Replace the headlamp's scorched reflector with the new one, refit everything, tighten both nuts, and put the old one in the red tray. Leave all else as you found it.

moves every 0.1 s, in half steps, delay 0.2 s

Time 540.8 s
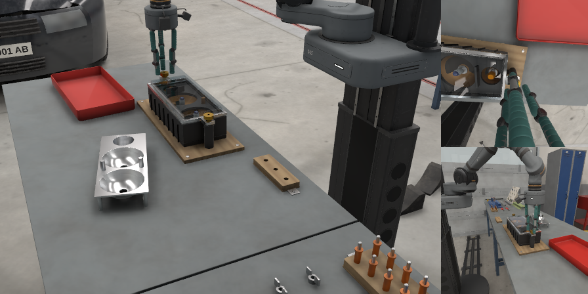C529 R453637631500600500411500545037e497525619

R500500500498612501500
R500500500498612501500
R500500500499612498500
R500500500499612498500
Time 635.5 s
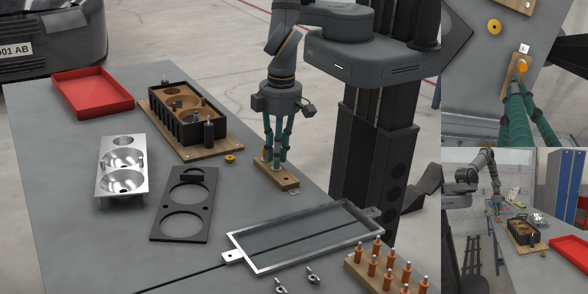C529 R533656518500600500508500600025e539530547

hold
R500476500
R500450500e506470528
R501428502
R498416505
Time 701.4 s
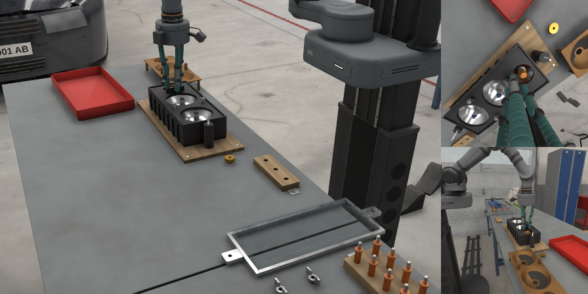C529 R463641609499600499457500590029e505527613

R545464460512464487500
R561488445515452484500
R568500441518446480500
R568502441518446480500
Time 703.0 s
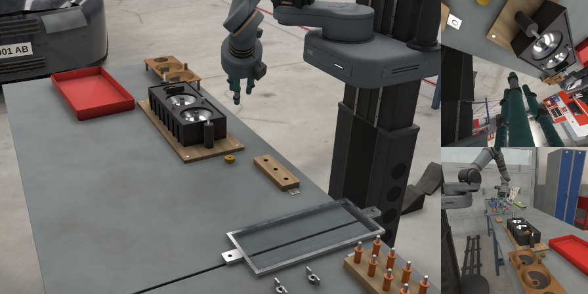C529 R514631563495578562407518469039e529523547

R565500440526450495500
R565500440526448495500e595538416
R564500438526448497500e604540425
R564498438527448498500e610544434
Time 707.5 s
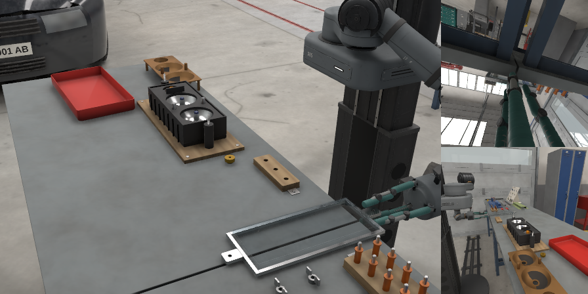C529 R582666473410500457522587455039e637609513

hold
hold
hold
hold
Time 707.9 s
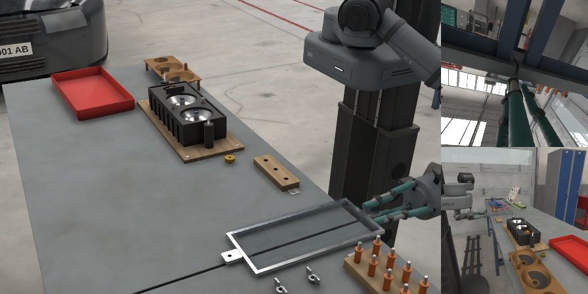C529 R582666473410500457522586455023e637609513

hold
hold
hold
hold
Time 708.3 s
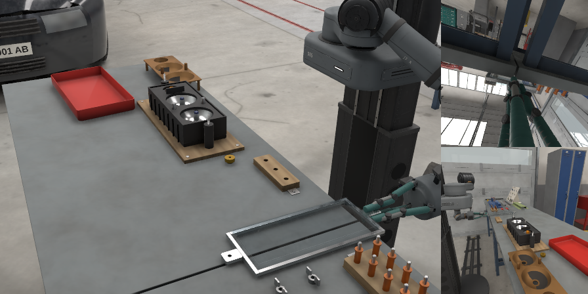C529 R582666473410500457522586454015e637609513

hold
hold
hold
R500484500501498504500
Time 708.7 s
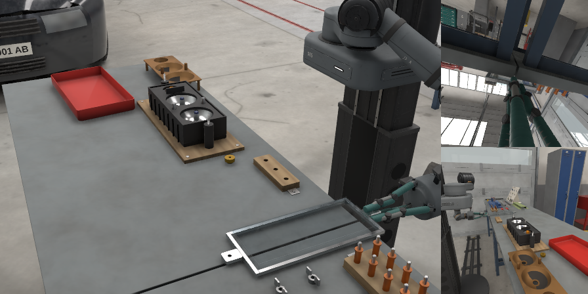C529 R582666473410500457522586454015e637609513

R500466500500498504500
R501442502
R499424503498502505500
R498410501
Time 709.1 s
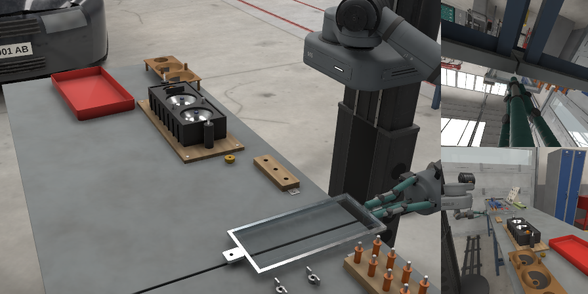C529 R582659473410501456523587455015e639601512

R498404501
R497406503496504506500
R489414506496506506500
R470438511498512505500
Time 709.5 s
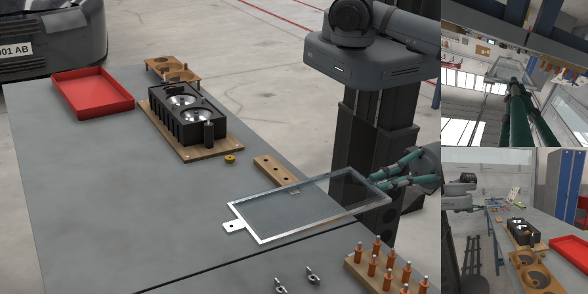C529 R582640473410501457522586455015e640581511

R447462518500520504500
R419482524498528505500e449496466
R400494531498534505500
R389498535500538504500
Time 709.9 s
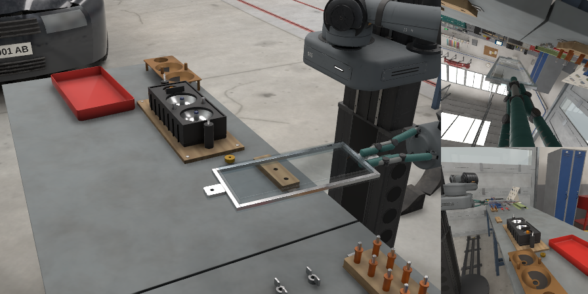C529 R571631476405500469515587452015e633573506

R390498537500538504500
R392498542500538504500
R397500549500538504500
R399500557500538504500
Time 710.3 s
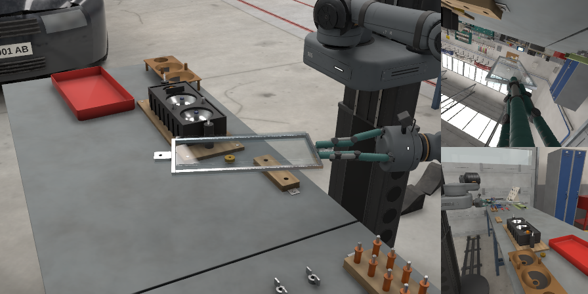C529 R547630484400499498500587450015e615573494

R402498562501538504500
R405498567501538502500
R409498572501540502500
R414498579501540504500e390508492
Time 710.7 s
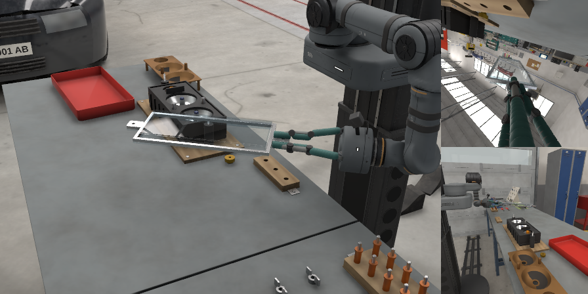C529 R526631497404499528486587452015e593573487

R420498583501540504500e388510497
R426498587501540504500e389508505
R432496592501542504500
R436496596501540504500
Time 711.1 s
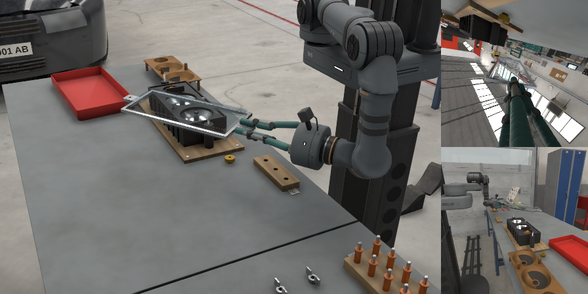C529 R508630515417499556471587459015e568573486

R441498599503540501500
R448496601503540501500
R453496597503540503500
R462500580503532503500
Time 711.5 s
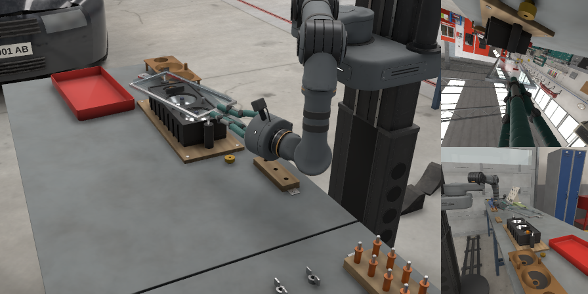C529 R495630537439500579460586470015e543573491

R472504562503524501500
R484514536500514500500
R492520518497506499500
R498514505
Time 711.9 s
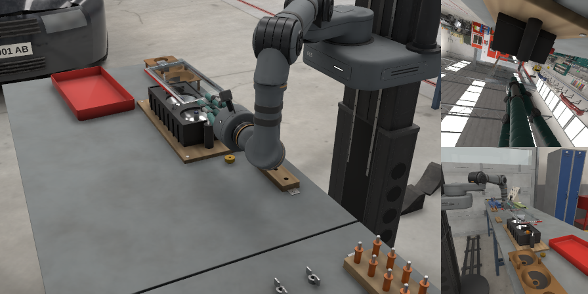C529 R488631550456500590455586478015e528574497

hold
hold
hold
R500498500505500502500
hold
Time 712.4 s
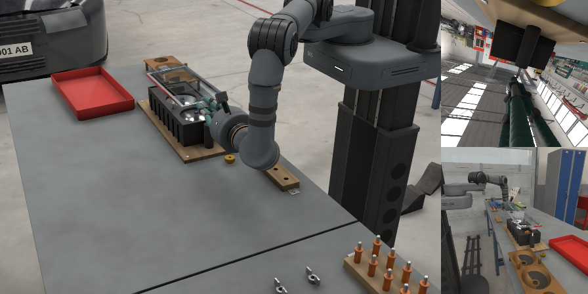C529 R488634551457502590455586476015e526575498

hold
hold
hold
hold
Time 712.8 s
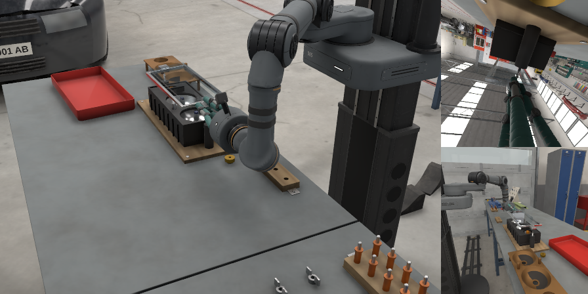C529 R487634551457501590455586477015e526576498

hold
R501502502501502502500
R501504502499502503500
R501502502499500503500
hold
R503496501501500502500
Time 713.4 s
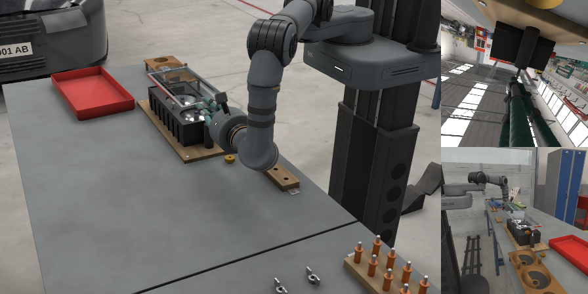C529 R488634552458503590455586476015e525576498

R501498502
R499498503502500499500
R500498504
R498498501
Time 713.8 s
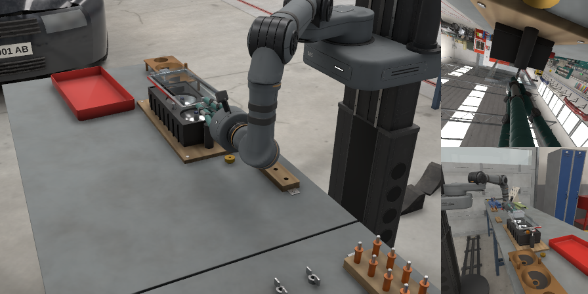C529 R488635552457504590455585474015e525574499

R499498498503500501500
R503498497
R506498498501500502500
R504498500
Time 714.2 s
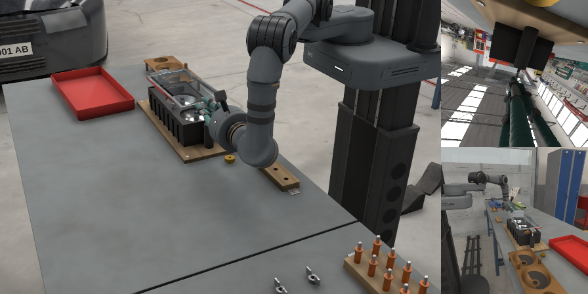C529 R487634552457505590455586474015e525574499

R505500502
R501500504500502500500
R497498503499502498500
R498498501499500498500
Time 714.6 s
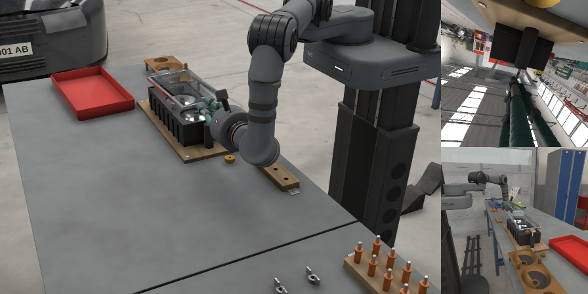C529 R488635552457506590455585473015e526573499

R500498500497500499500
hold
hold
hold
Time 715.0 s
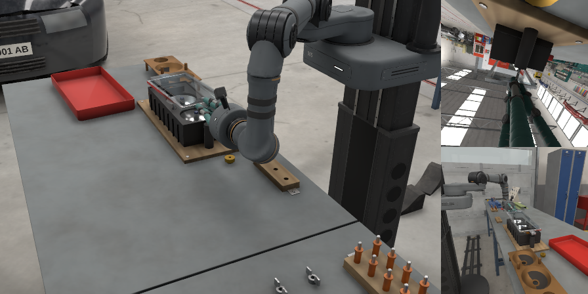C529 R487635552457510590457585470015e525570499

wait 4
R502498499
hold
hold
R501496497499498496510
R501494497498498494506
R504494492
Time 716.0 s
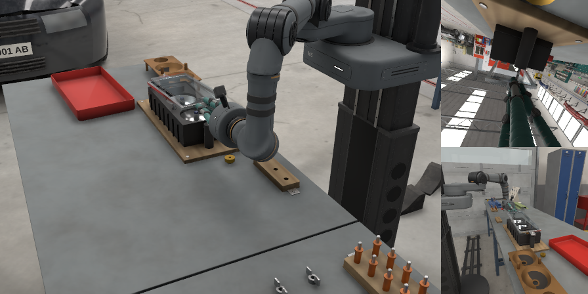C529 R487634552457512590458585469016e525569499

R507496485
R509498478
R512496476
R511498479
